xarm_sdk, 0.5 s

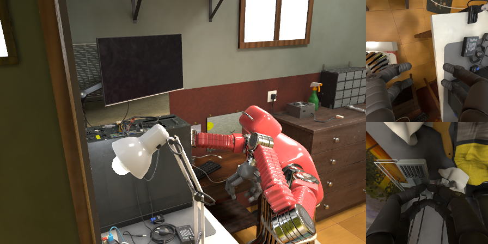R 921 -367 74, 52 -31 -79, 25 94 -21, 0, tips 19 -9 145, 18 7 144, -18 5 145, -18 -4 146. L 399 210 112, 34 0 -94, 94 0 34, 59, tips 19 38 138, 18 -38 138, -18 -38 138, -18 38 138. Camera 841 1113 758, -22 -92 -31, -97 24 -3
right.set_servo_cartesian([920.6, -367.0, 74.1, -165.4, 34.9, 173.4])
right.set_gripper_position(1)
right.move_thumb(18.7, -8.7, 145.3)
right.move_index(18.4, 7.4, 143.8)
right.move_middle(-18.4, 5.4, 145.1)
right.move_ring(-18.4, -4.0, 145.7)
left.set_servo_cartesian([398.9, 210.1, 111.9, 160.3, 0.0, 89.8])
left.set_gripper_position(399)
left.move_thumb(18.8, 37.6, 138.0)
left.move_index(18.4, -37.7, 138.0)
left.move_middle(-18.4, -37.8, 138.2)
left.move_ring(-18.4, 38.0, 138.1)

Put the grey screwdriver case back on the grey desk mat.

right.set_servo_cartesian([920.5, -366.6, 49.3, -165.4, 34.9, 173.4])
right.set_gripper_position(3)
right.move_thumb(18.7, 14.3, 131.3)
right.move_index(18.4, -21.5, 124.9)
right.move_middle(-18.4, -27.3, 121.5)
right.move_ring(-18.4, 30.8, 120.8)
left.set_servo_cartesian([399.0, 210.1, 112.1, 160.3, 0.0, 89.8])
left.move_index(18.4, -37.6, 138.1)
left.move_middle(-18.4, -37.7, 138.2)
left.move_ring(-18.4, 37.9, 138.2)
